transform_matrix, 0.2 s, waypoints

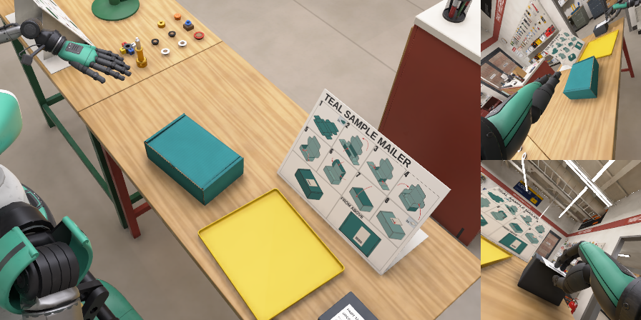R 418 -646 898, 84 -8 -54, 53 -6 84, 14, tips 15 31 124, 24 60 126, 6 61 125, -10 40 66, -21 39 60. L 459 272 1036, 15 -21 -97, -57 78 -26, 29, tips 55 -104 74, 26 -143 97, 4 -153 102, -18 -145 98, -40 -123 85. Base. Camera 20 -780 2048, 43 44 -79, 72 -69 0
right matrix: 0.098 0.534 0.840 0.418 0.995 -0.059 -0.079 -0.646 0.008 0.843 -0.537 0.898; gripper: 0.014; thumb: 0.015 0.031 0.124; index: 0.024 0.060 0.126; middle: 0.006 0.061 0.125; ring: -0.010 0.040 0.066; little: -0.021 0.039 0.060
left matrix: -0.807 -0.571 0.151 0.459 -0.590 0.780 -0.209 0.272 0.001 -0.258 -0.966 1.036; gripper: 0.029; thumb: 0.055 -0.104 0.074; index: 0.026 -0.143 0.097; middle: 0.004 -0.153 0.102; ring: -0.018 -0.145 0.098; little: -0.040 -0.123 0.085
base: 0.000 0.000 0.000

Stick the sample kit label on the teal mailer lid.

right matrix: 0.098 0.534 0.840 0.418 0.995 -0.059 -0.079 -0.646 0.007 0.843 -0.537 0.898; gripper: 0.006; thumb: 0.015 0.035 0.124; index: 0.024 0.054 0.126; middle: 0.006 0.057 0.125
left middle: 0.004 -0.153 0.103; little: -0.040 -0.124 0.085
